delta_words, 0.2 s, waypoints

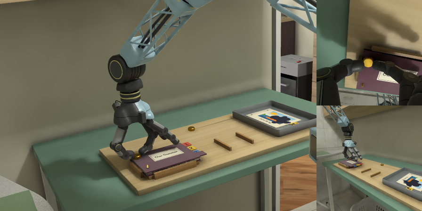R -110 518 1128, 0 100 0, 82 0 57, 16, tips 0 -23 158, 30 126 155, 0 17 161, -30 126 155. Camera 574, -3 31 95, 100 9 0

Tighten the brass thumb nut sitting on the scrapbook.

R right 0 tipaway 0 close 1t500499500i500500500r500500500
